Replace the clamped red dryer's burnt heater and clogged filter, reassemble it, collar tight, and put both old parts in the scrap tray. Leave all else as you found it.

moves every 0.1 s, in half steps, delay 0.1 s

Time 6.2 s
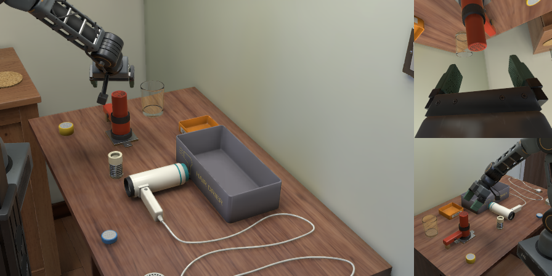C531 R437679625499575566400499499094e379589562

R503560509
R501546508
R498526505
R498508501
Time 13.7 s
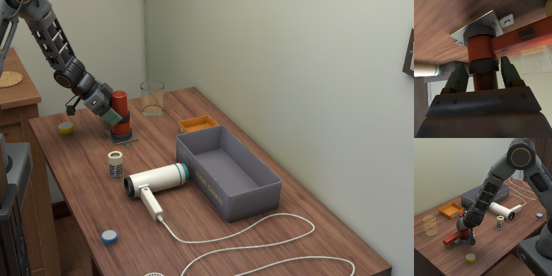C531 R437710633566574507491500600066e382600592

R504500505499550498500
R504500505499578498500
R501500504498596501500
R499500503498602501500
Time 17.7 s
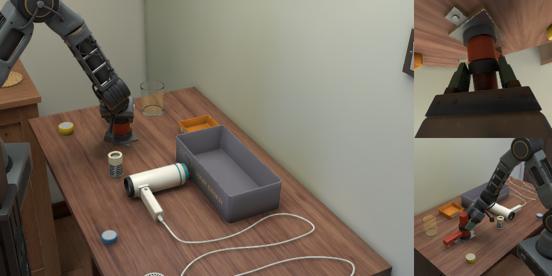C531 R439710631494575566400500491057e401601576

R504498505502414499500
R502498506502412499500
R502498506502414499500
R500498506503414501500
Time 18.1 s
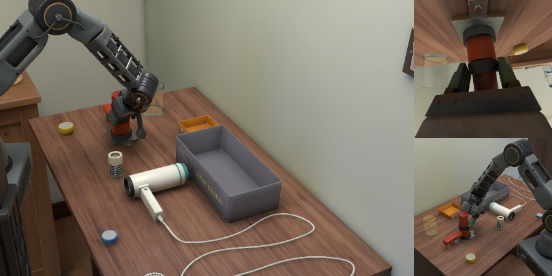C531 R440710632455575548426499433057e410610579

R500498506503412501500
R498498507503412501500
R498500507503412501500
R496500506504412501500
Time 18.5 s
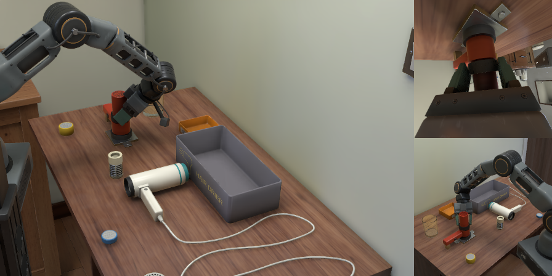C531 R440710632434574511482499402057e415622588

R496500506504412501500
R496500506503412501500
R495500504503412501500
R495500504503412501500
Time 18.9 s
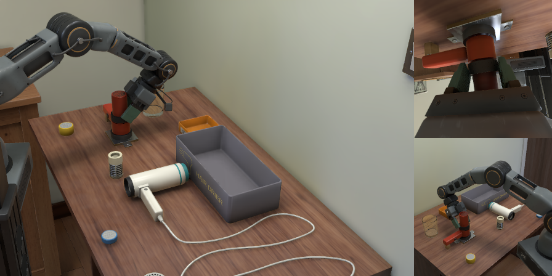C531 R440709634441574468546499411057e414632599

R492500503503410501500
R494500502503412501500
R494500500501412504500
R494500500499412504500
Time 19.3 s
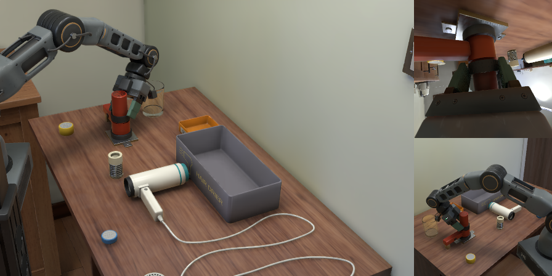C531 R439709634473575439591499458057e407633607

R494500500499412503500
R495500498501412502500
R495500498501412504500
R495500498499412503500
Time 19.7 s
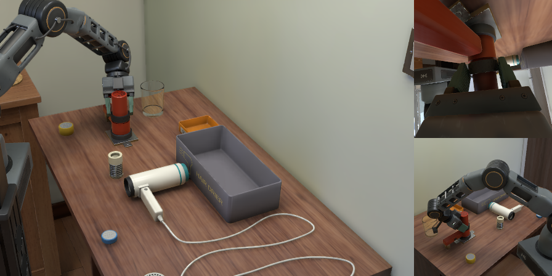C531 R438709634517574435597498524057e396624609

R497500497499414503500
R497500497499414503500
R499500496499412503500
R501498496499412503500
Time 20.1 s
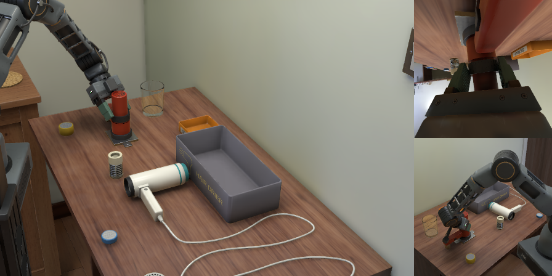C531 R437709634553574459562499578057e386612604

R501498496498414501500
R501498497498418501500
R501498497498436501500
R501500497498458501500
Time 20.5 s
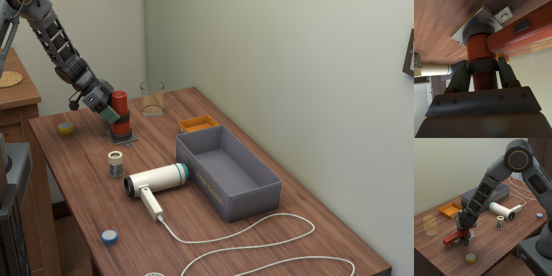C531 R437709633567574499504499600057e382602595

R502500499498480501500
hold
hold
R502500499497500499510
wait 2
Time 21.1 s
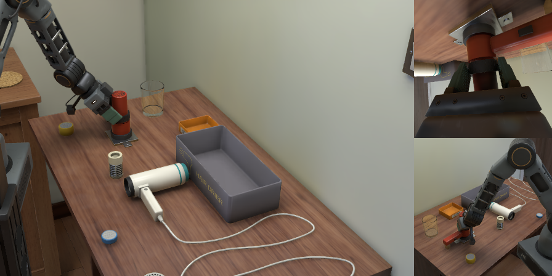C531 R437709633566574508490499599057e382600591

hold
hold
R500500500
R498500501498504501500
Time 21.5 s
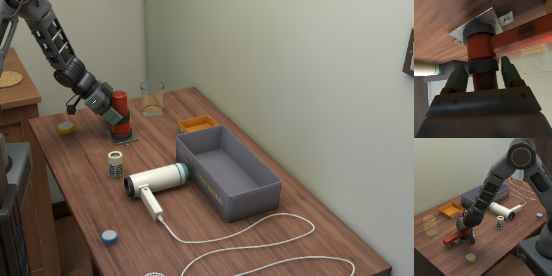C531 R437709633567574507490500599067e382600591

R498500501500518500500
R501500502500536500500
R503500503499564498500
R502500506499588498500
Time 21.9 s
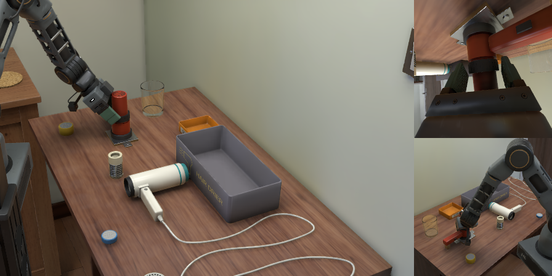C531 R437709633567574494510500599067e382601594

R499502504500600500500
R501502502501602502500
R503502501500602500500
R503502503500600500500
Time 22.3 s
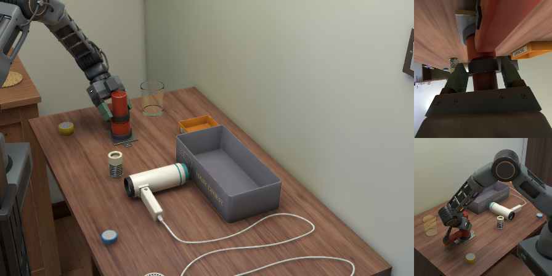C531 R438709634545574450575499567067e386612604

R503500501500600500500
R504500501500600500500
R506500500500602500500
R506500498500602500500
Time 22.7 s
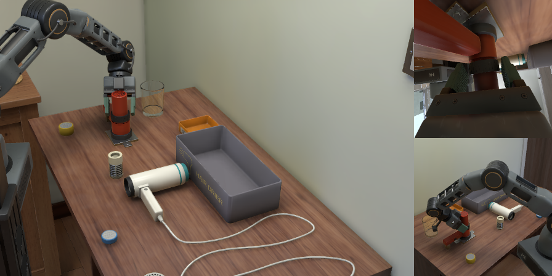C531 R438709634498575433600499497067e397625609

R503500497500600500500
R503500497501600502500
R503500497501602502500
R503500497500600500500
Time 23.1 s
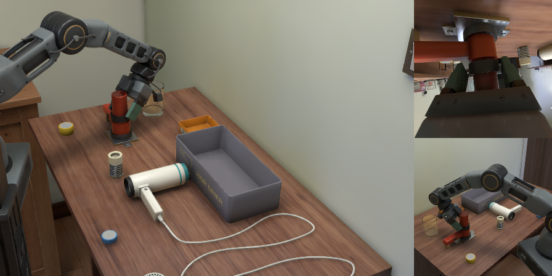C531 R439709634452575454570500428067e409634605

R501498497500600500500
R501498496500602500500
R502498495500602500500
R501498496500600500500
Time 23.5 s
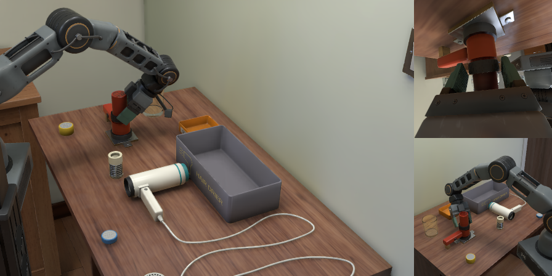C531 R440709633433574499501500400067e415628594

R499500496500600500500
R499500496500600500500
R497498497500602500500
R497498497500602500500
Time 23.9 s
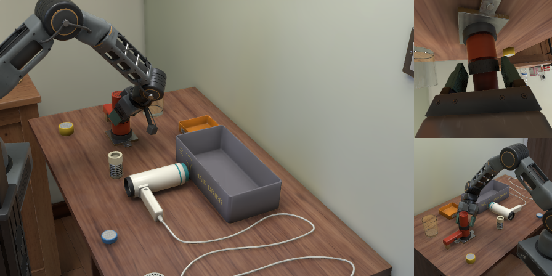C531 R439709632451574546432500427067e413614582

R496500499500602500500
R497500497497596499500
R496500495497576499500
R497500497498550501485
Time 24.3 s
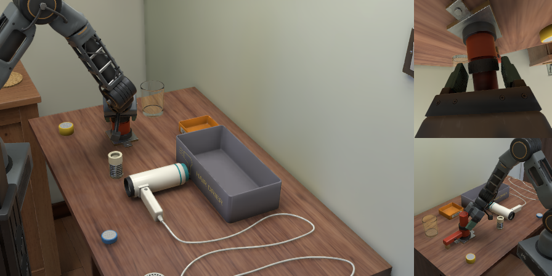C531 R439709632494574567400500491067e402602576

R500502500500524500500
hold
R500500500500500500500
hold
